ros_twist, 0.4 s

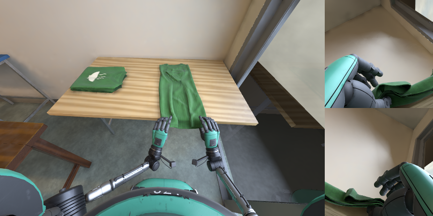R 444 -187 817, 97 24 -8, 8 2 100, 31, tips 17 26 125, 21 78 129, 4 67 126, -12 68 122, -28 73 110. L 433 -11 816, 95 -30 -8, -7 3 -100, 36, tips 18 -25 125, 22 -85 129, 4 -68 125, -13 -68 121, -27 -70 109. Base. Head 3 46. Camera 119 4 1326, 63 4 -78, 5 -100 0

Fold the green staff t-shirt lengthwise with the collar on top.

right_twist: {linear: {x: 0.000, y: 0.000, z: 0.000}, angular: {x: 0.00, y: 0.00, z: 0.00}}
right_gripper: {position: 0.029}
right_thumb: {thumb_x: -0.004, thumb_y: 0.017, thumb_z: 0.000}
right_index: {index_x: 0.000, index_y: 0.022, index_z: -0.004}
right_middle: {middle_x: 0.000, middle_y: -0.021, middle_z: 0.000}
right_ring: {ring_x: 0.000, ring_y: -0.021, ring_z: 0.000}
right_little: {little_x: 0.001, little_y: -0.013, little_z: -0.001}
left_twist: {linear: {x: 0.000, y: 0.000, z: 0.000}, angular: {x: 0.00, y: 0.00, z: 0.00}}
left_gripper: {position: 0.033}
left_thumb: {thumb_x: -0.003, thumb_y: -0.012, thumb_z: 0.001}
left_index: {index_x: -0.001, index_y: -0.016, index_z: -0.005}
left_middle: {middle_x: 0.000, middle_y: 0.014, middle_z: 0.000}
left_ring: {ring_x: 0.000, ring_y: 0.014, ring_z: 0.000}
left_little: {little_x: 0.000, little_y: 0.017, little_z: 0.000}
cmd_vel: {linear: {x: 0.000, y: 0.000}, angular: {z: 0.000}}
head: {pan: 0.00, tilt: 0.00}
